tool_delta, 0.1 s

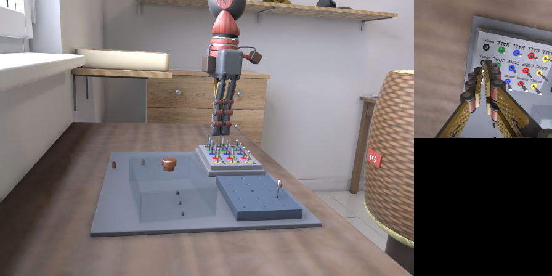R 38 173 802, 0 100 0, 41 0 -91, 4. Camera 251, 1 24 97, 100 -6 0

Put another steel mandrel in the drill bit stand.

R500500510499499500496
